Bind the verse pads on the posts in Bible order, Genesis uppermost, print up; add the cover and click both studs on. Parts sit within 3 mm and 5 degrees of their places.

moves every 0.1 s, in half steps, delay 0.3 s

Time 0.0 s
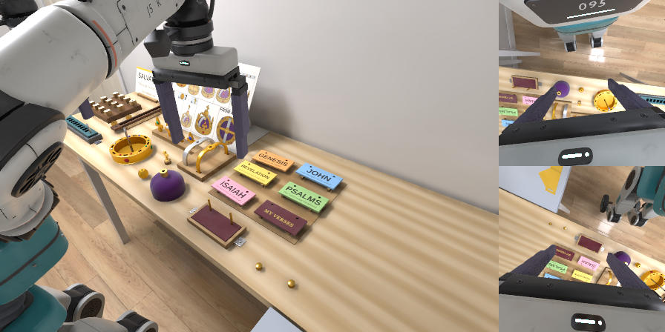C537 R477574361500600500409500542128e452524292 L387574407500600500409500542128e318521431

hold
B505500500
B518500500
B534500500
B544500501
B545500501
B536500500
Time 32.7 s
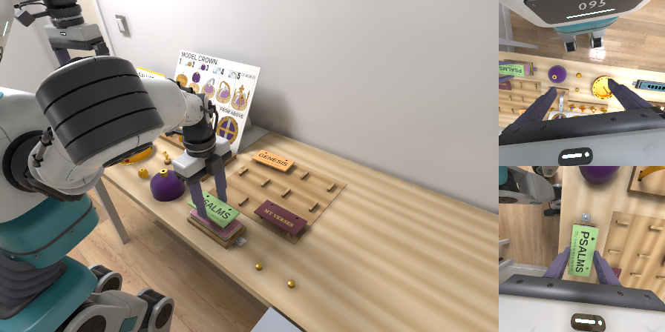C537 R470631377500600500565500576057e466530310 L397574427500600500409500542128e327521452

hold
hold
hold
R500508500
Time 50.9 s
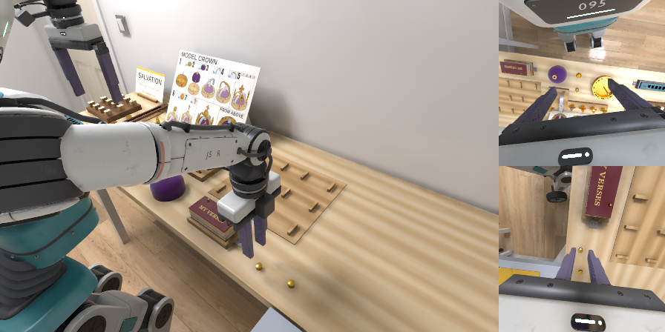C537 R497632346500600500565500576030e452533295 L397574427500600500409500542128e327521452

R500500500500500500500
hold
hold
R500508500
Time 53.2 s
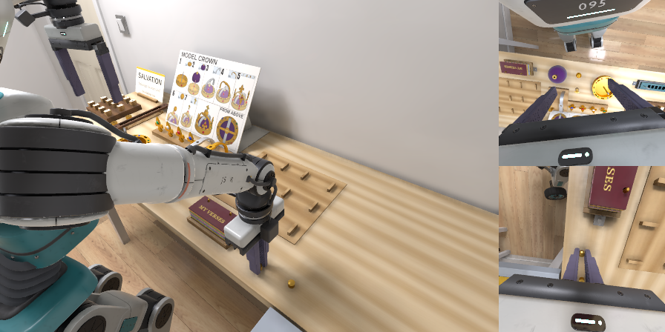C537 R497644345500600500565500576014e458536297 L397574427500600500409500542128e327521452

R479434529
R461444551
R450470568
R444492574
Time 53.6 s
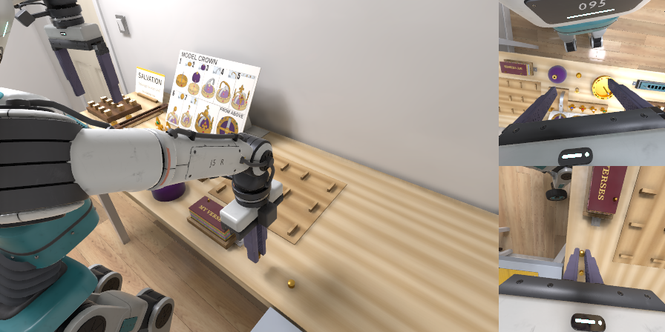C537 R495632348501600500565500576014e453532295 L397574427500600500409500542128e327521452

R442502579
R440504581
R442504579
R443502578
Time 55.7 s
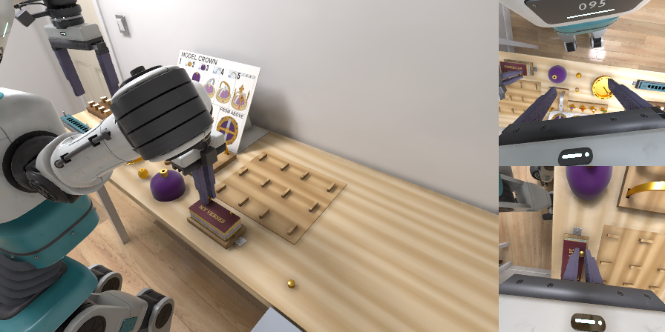C537 R466632388500600500565500576014e476535320 L397574427500600500409500542128e327521452

hold
R500502500500500500510
hold
hold
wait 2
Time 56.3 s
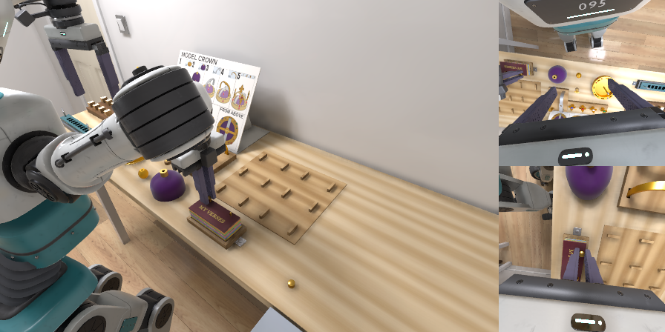C537 R466632388500600500565500576014e476535320 L397574427500600500409500542128e327521452

hold
R501494499
R501484499
R512478487500500500506
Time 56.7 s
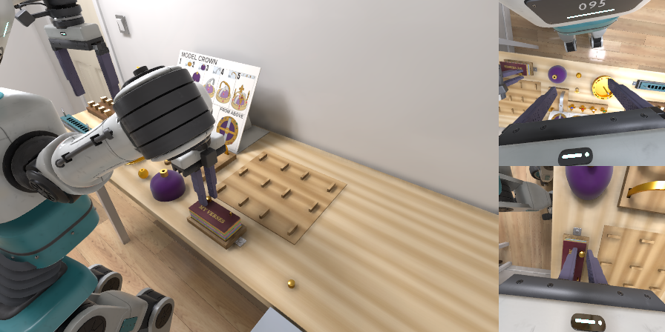C537 R465632388500600500565500576024e476535320 L397574427500600500409500542128e327521452

R531476469
R546482450
R558496436
R563506430
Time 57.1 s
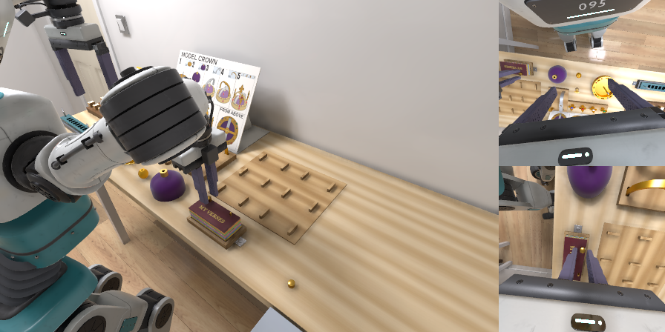C537 R469628384500600500565500576024e472534314 L397574427500600500409500542128e327521452

R566508427
R566506427
R566506427
R566508427
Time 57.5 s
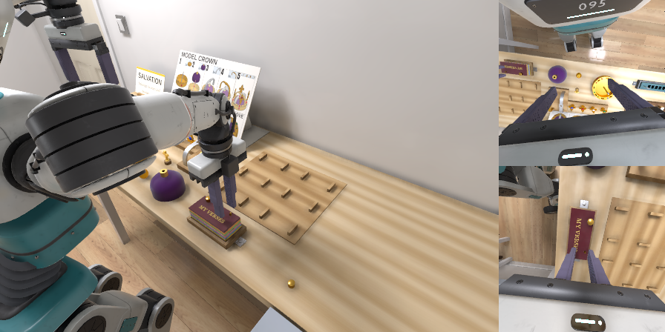C537 R484629368500600501565500576030e462533302 L397574427500600500409500542128e327521452

R566508427
R564508429
R566506430
R563506433
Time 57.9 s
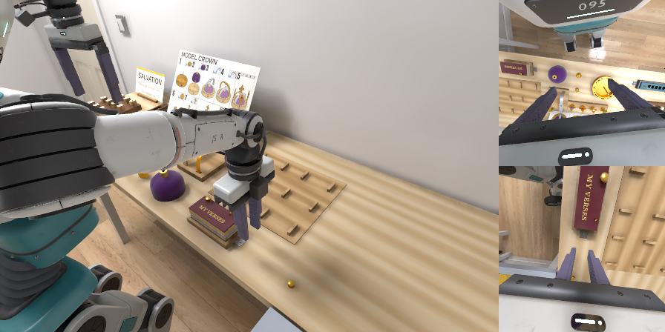C537 R497630354500600501565500576030e456534297 L397574427500600500409500542128e327521452

R555506439
R543504453
R528502469
R515502484
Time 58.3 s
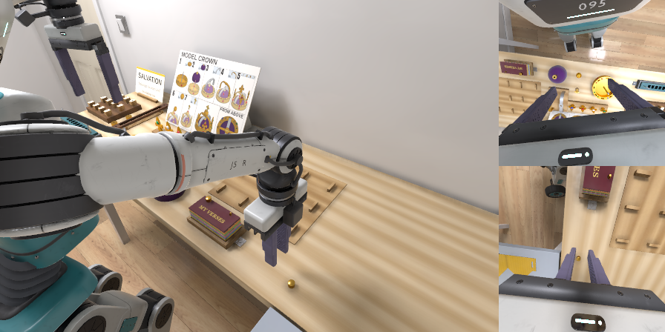C537 R510632339500600501565500576030e456537294 L397574427500600500409500542128e327521452

R505502494
hold
hold
hold
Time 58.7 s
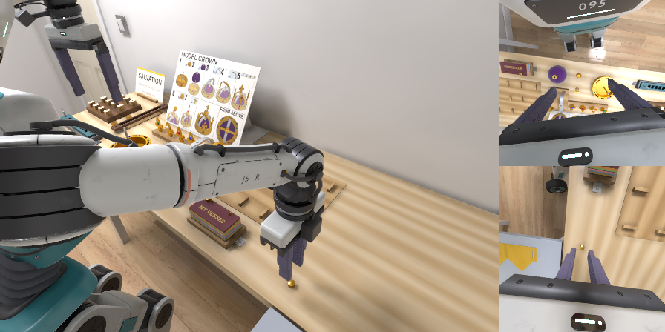C537 R514632334500600500565500576030e457538294 L397574427500600500409500542128e327521452

hold
R500506500
R500516500
R500532500
R500542500
R501540501
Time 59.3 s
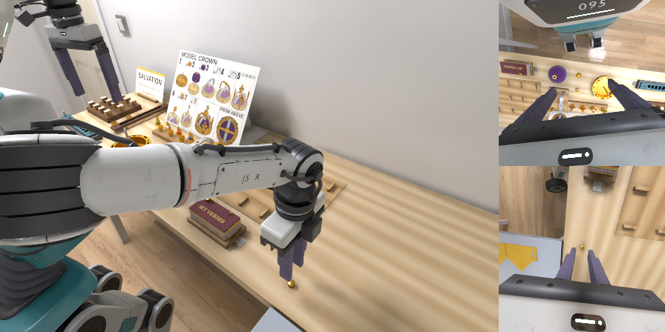C537 R514633334500600500565500576030e457538294 L397574427500600500409500542128e327521452

R501534499
R501524499
R500518500
R500512500
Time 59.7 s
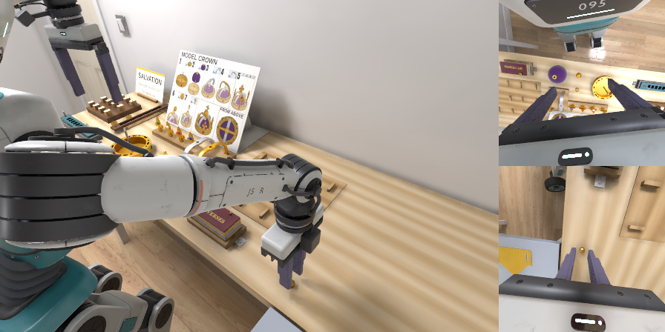C537 R514641334500600500565500576030e460540295 L397574427500600500409500542128e327521452

R500508500500500500479
R500506500
hold
hold
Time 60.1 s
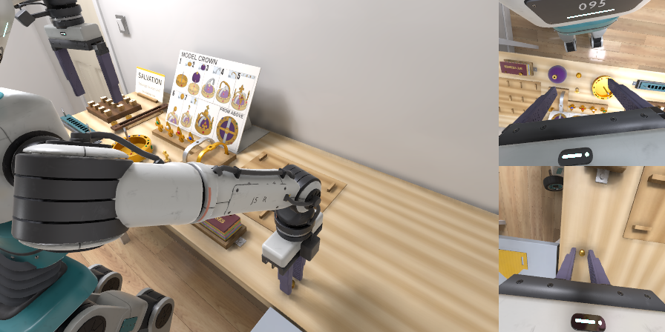C537 R514645334500600500565500576030e461541296 L397574427500600500409500542128e327521452

hold
hold
hold
hold
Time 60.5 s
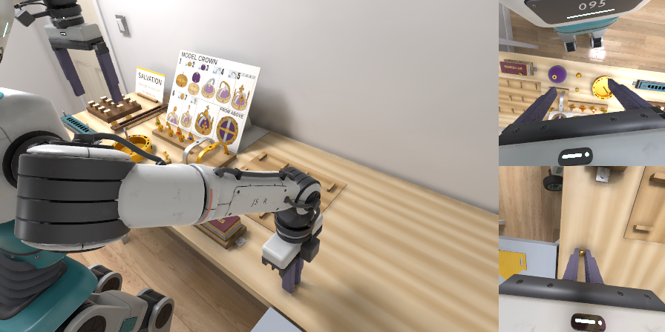C537 R514646334500600500565500576014e461541296 L397574427500600500409500542128e327521452

R500488500
R500474500
R499450501
R495432506
R480428522
R463438544
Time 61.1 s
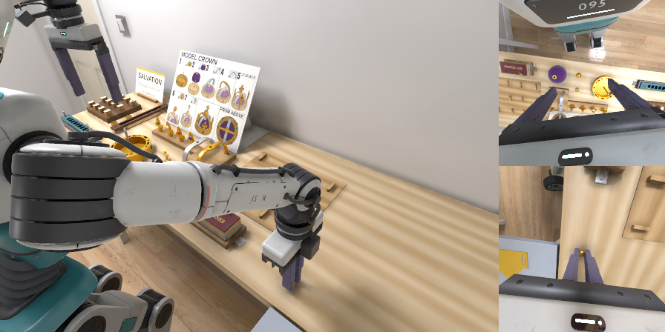C537 R514640334500600500565500576013e459539295 L397574427500600500409500542128e327521452

R449464562
R441490571
R437504575
R437508578
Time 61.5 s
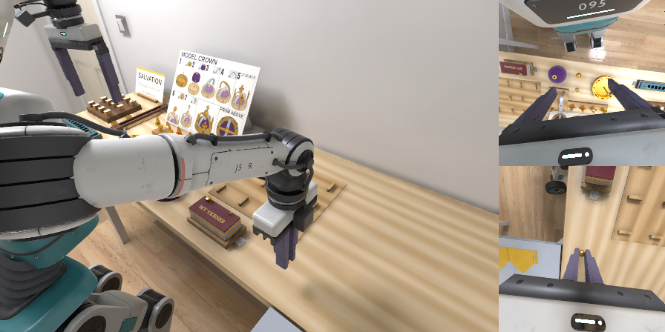C537 R509627341501600500565500576013e455534295 L397574427500600500409500542128e327521452

R436508577
R437506575
R443504569
R451504560
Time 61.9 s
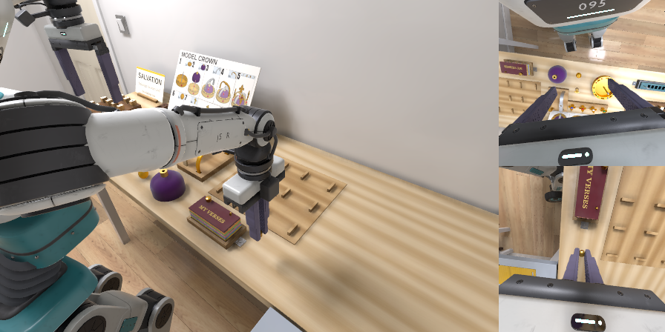C537 R495628358501600499565500576014e458532300 L397574427500600500409500542128e327521452

R464504546
R477502528
R489500512
hold
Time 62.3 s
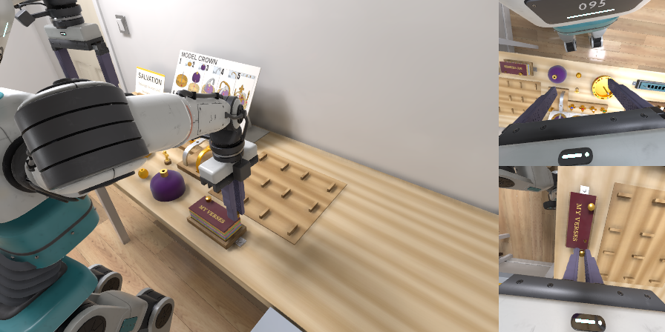C537 R482629373501600499565500576014e465533306 L397574427500600500409500542128e327521452

hold
hold
R501504501
R501510501
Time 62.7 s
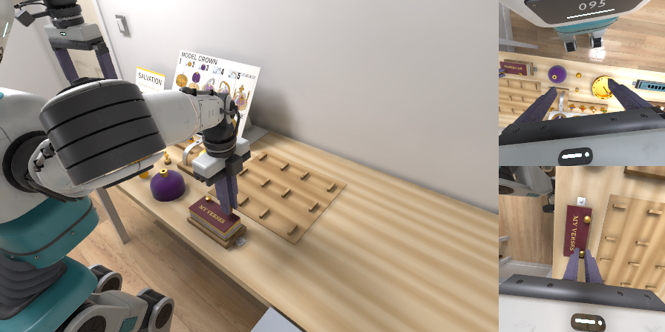C537 R481629375500600500565500576014e466533307 L397574427500600500409500542128e327521452

R501512499
R501512499
R500512500
R500510500
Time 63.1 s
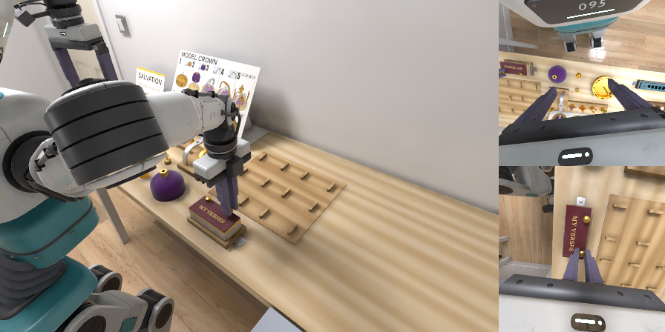C537 R481630375500600500565500576014e467534307 L397574427500600500409500542128e327521452

R500506500
hold
hold
R500502500500500500510
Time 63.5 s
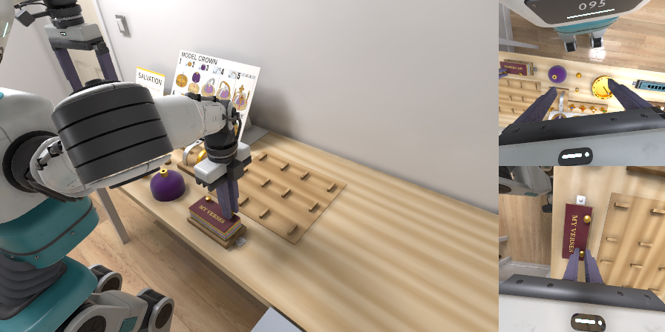C537 R481632375500600500565500576013e468534308 L397574427500600500409500542128e327521452

hold
hold
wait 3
R500496500
R500488500
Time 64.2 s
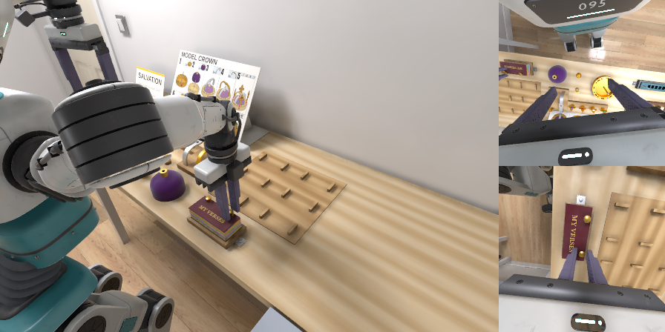C537 R481632375500600500565500576023e468534308 L397574427500600500409500542128e327521452

R500482500
R500480500
R500484500
hold
hold
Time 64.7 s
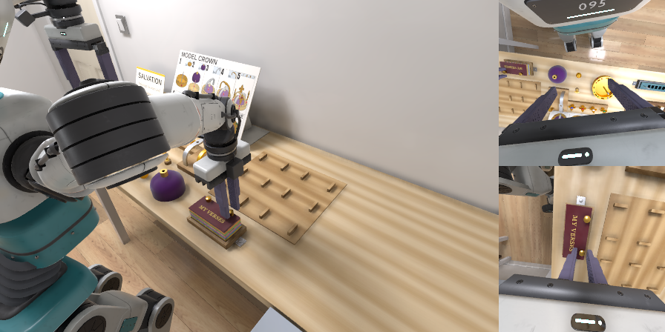C537 R481630375500600500565500576023e466533307 L397574427500600500409500542128e327521452

R500500500500500500476
hold
hold
hold
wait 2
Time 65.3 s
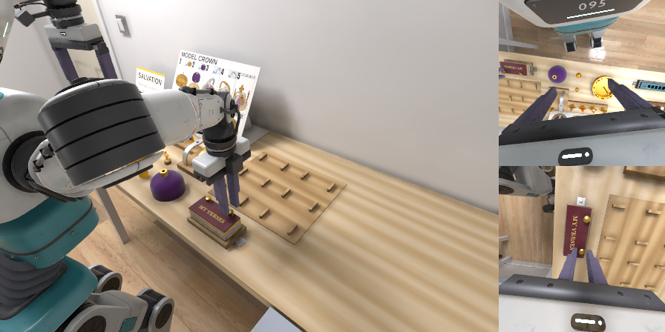C537 R481628375500600500565500576023e466533306 L397574427500600500409500542128e327521452

R500502500
R500508500
R500516500
R500520500
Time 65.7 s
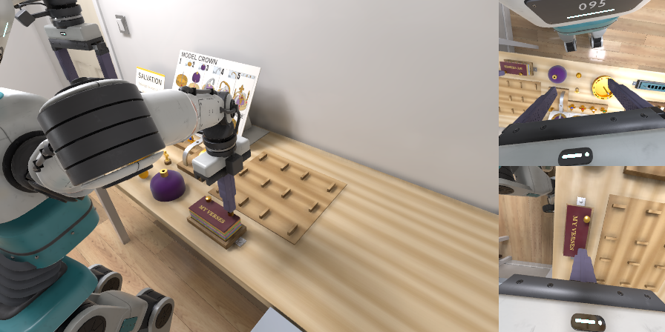C537 R481628375500600500565500576000e466533306 L397574427500600500409500542128e327521452

R500520500
R499528499
R499534499
R499534499500500503500
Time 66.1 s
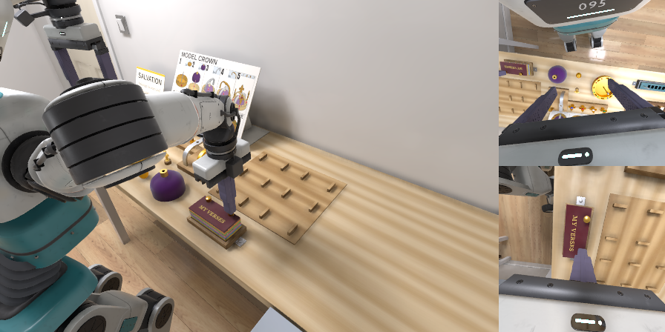C537 R481630375501600500565499576000e467534307 L396574427500600500409500542128e327521452

hold
hold
R499522499
R497510500
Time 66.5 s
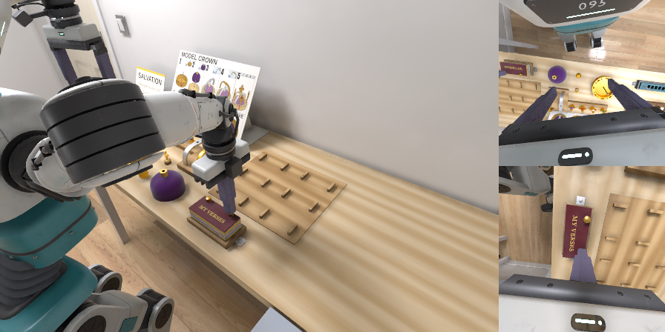C537 R481630375501600501565499576000e467534307 L396574427501600500409500542128e327521452

R490492508
R477478520
R455478538
R439492553
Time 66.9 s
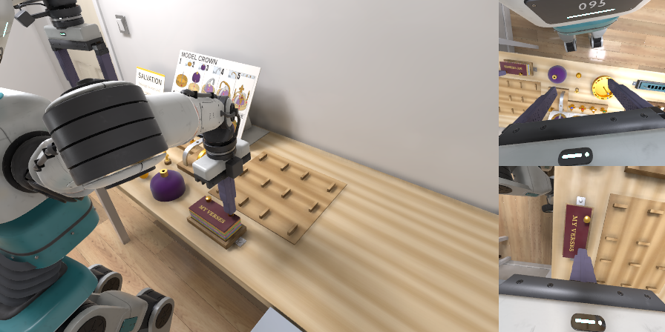C537 R480629376500600500565500576000e467534307 L397574427500600500409500542128e327521452

R443502548
R456508536
R476514521
R491522510
